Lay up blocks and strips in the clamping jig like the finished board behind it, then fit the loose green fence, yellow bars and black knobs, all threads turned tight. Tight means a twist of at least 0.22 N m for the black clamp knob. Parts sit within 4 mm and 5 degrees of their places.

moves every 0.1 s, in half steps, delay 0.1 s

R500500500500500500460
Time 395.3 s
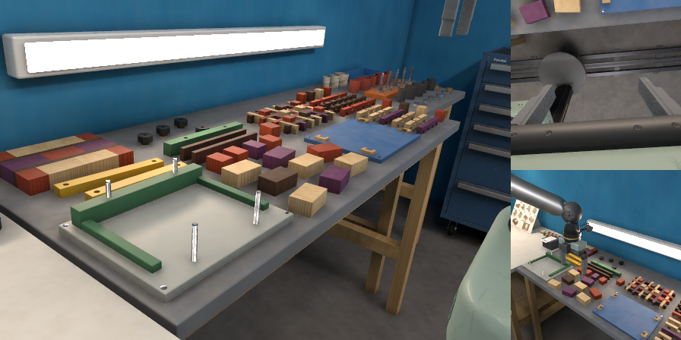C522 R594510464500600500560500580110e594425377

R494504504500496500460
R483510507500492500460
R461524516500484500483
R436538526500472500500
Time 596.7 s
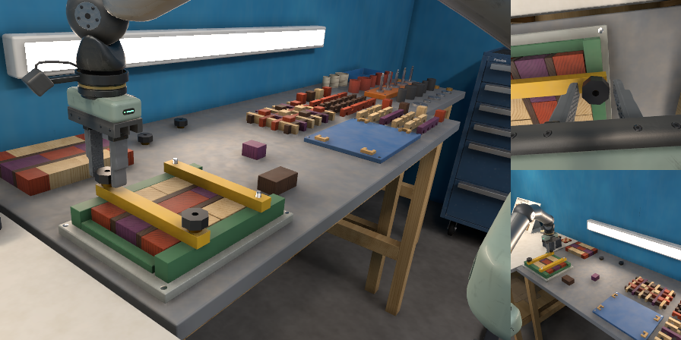C522 R449567399500600500415500552044e533473394

R500500500500384500500
R501500498500382500500
R500500500500382500500
R500500500502384501500
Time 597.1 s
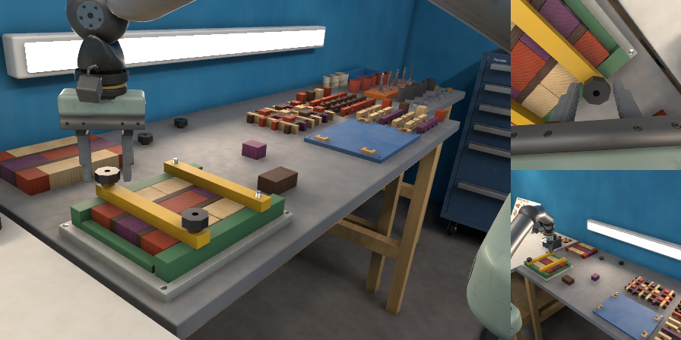C522 R449567399500600500406500466044e534475401

R500500500500384500500
R500500500500382500500
R499502502500384500500
R501500498500412500500
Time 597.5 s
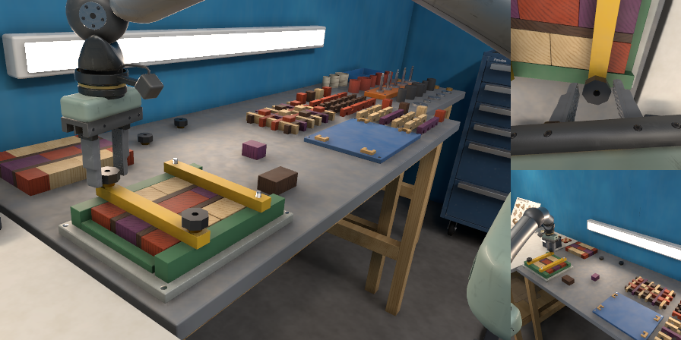C522 R449567399500600500468500405044e534477406

R500500500500458500500
R500500500500490500460
R500500500500500500460
R500500500500500500467
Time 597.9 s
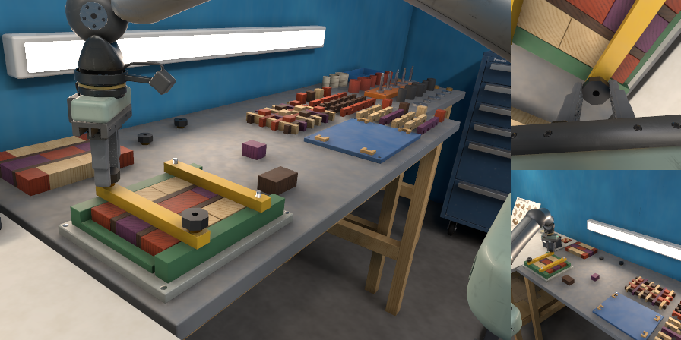C522 R449567399500600500498500400033e534478409

hold
R500500500500528500500
R500500500500576500500
R500500500500606500500
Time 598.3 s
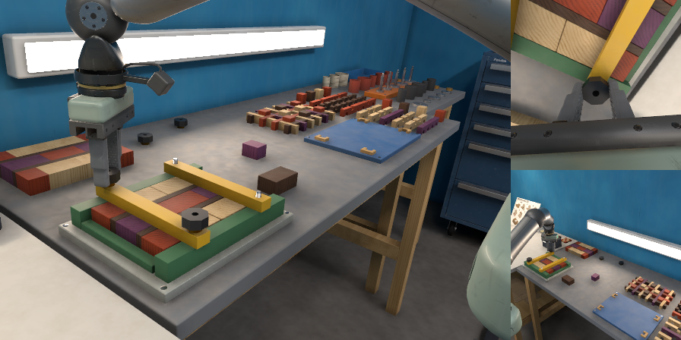C522 R449567399500600500481500402032e534478408

R500500500500616500500
R500500500500616500500
R500500500500616500500
R502500501500618500500
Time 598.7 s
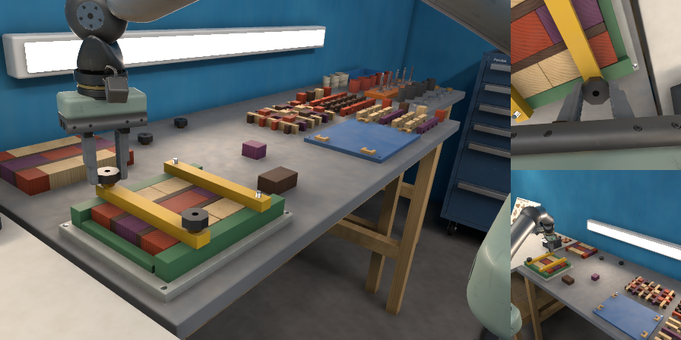C522 R449567398500600500412500452032e534476403

R502500501500618500500
R502500501500616500500
R502500501500616500500
R502500501500616500500
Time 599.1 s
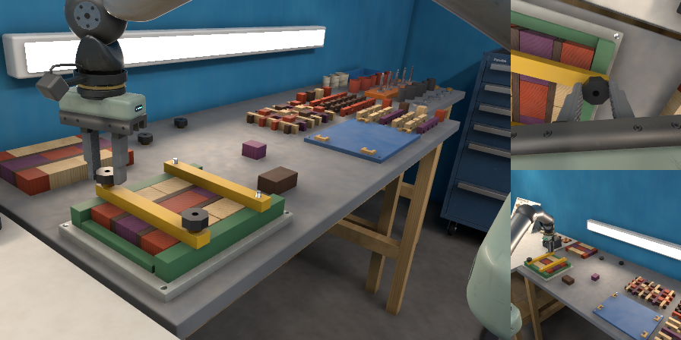C522 R449567398500600500408500539032e533474397

R502500501500616500500
R502500501500618500500
R502500501500618500500
R502500501500616500500
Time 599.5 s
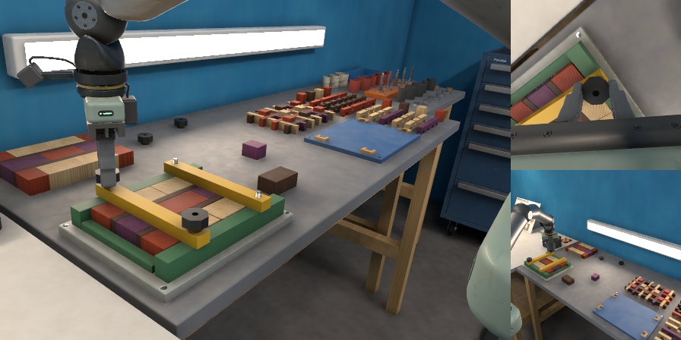C522 R449567399500600500473500596032e532473391

R502500501500616500500
R502500501500618500500
R502500501500616500500
R502500501500616500500
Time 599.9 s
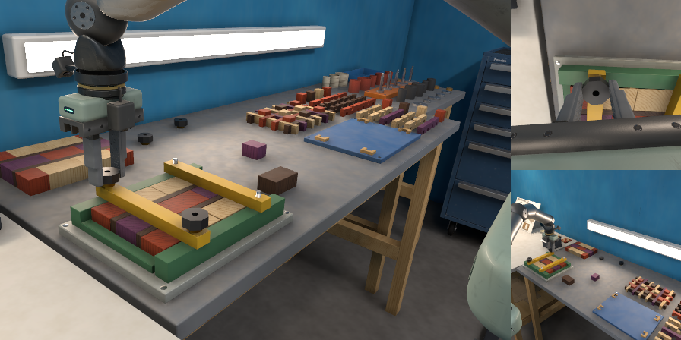C522 R449567399500600500559500581032e531473385

R502500501500618500500
R503500499500618500500
R503500499500616500500
R502498501500616500500
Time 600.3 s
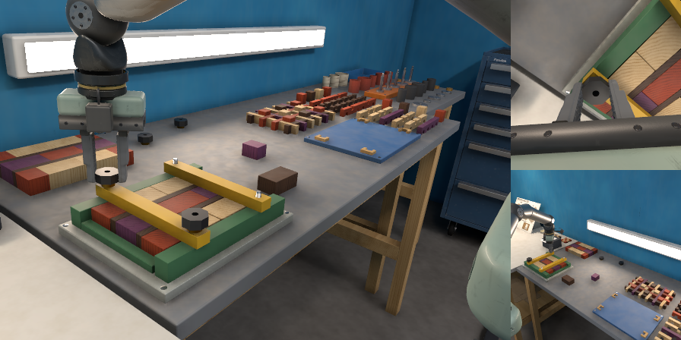C522 R449567399500600500600500505032e531473379

R500498500500616500500e494510466
R500498500500616500500
R500498500500616500500
R500498500500616500500
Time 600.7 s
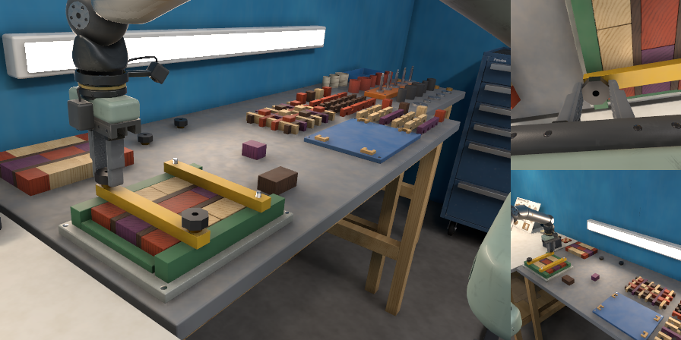C522 R449567399500600500566500425032e530475372

R500498500500618500500
R500498500500590500500
R500498500500542500500
hold
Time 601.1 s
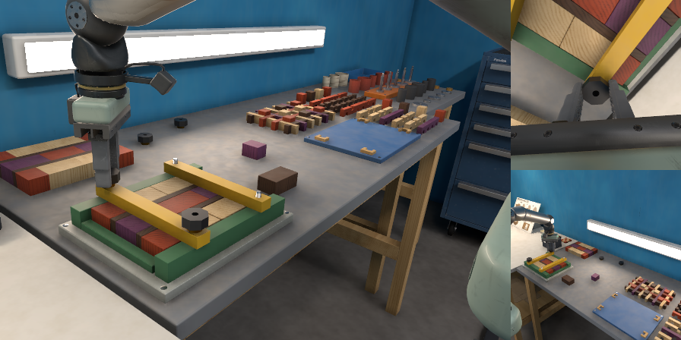C522 R449567399500600500499500400032e529478367

hold
R500498500500500500512
hold
hold
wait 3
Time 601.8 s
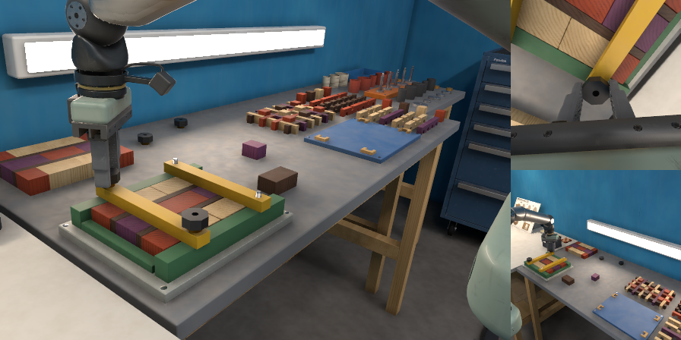C522 R449567399500600500497500400045e529478367

R500502500500492500500
R500502500500450500500
R502500501500406500500
R502500501500388500500
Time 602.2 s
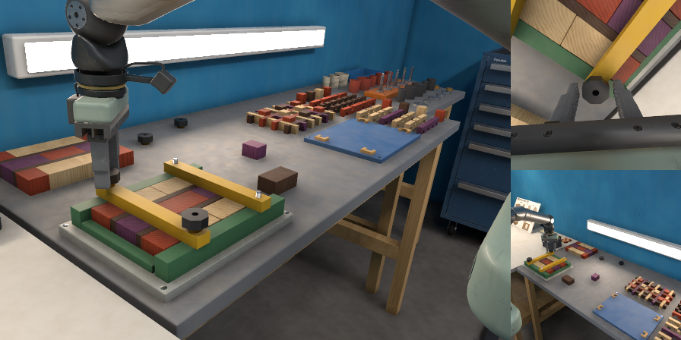C522 R449567399500600500505500400044e529477368

R500498500500384500500
R498500499500382500500
R500500500500382500500
R500500500500384500500
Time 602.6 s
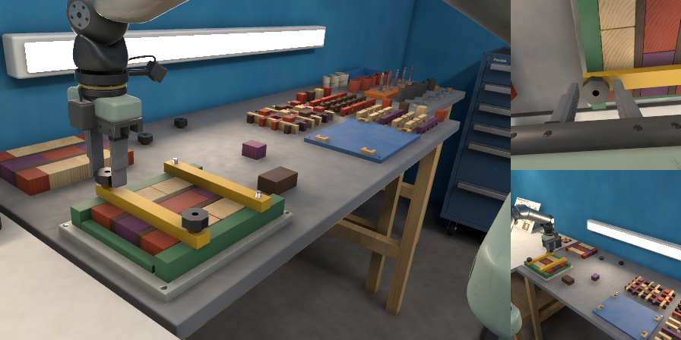C522 R449567399500600500585500448044e530475374

R500500500500384500500
R500500500500384500500
R500500500501384498500
R500500500501384498500e502500519
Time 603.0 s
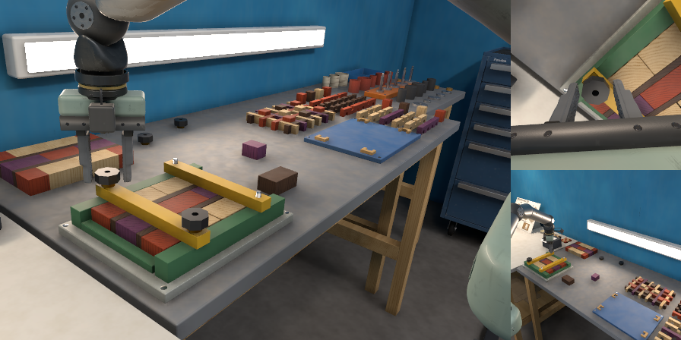C522 R449567399499600500594501534044e531473380

R500500500500382500500
R500498500500384500500
R502500501500384500500
R500500500500384500500
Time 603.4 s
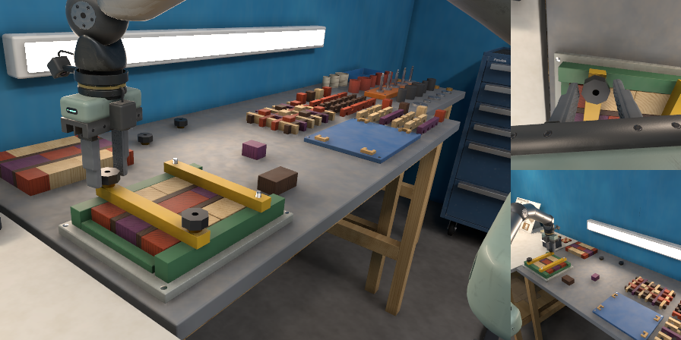C522 R449567399500600500532500595044e532472385

R500500500500384500500
R500500500500384500500
R500500500500382500500
R500500500500384500500
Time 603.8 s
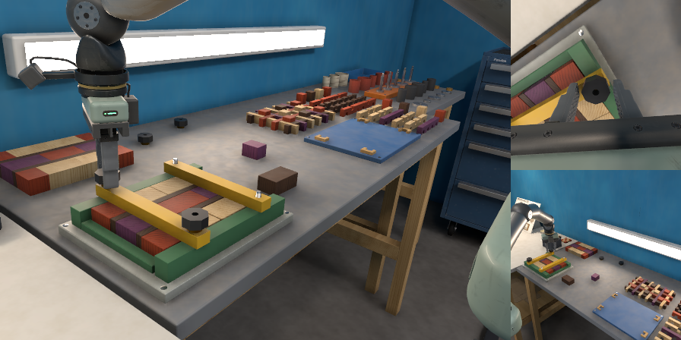C522 R449567399500600500446500584044e533472392

R500500500500384500500
R500500500500384500500
R500500500500384500500
R500502500500384500500
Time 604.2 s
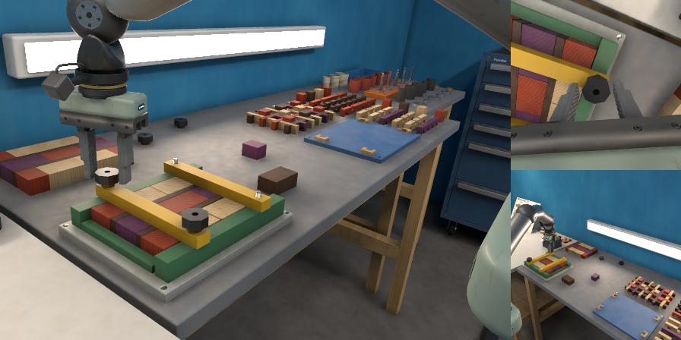C522 R449566399500600500401500510044e533474398

R500502500500382500500
R500500500500382500500
R500500500500384500500
R500500500500384500500
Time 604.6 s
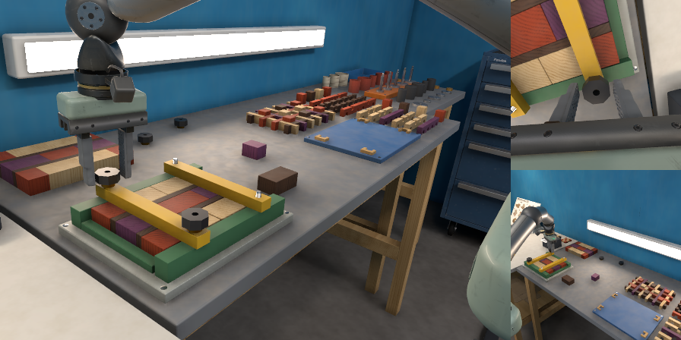C522 R449567399500600500431500428044e534476404

R500500500500392500500
R500500500500434500500
R500500500500478500460
R500500500499496502460
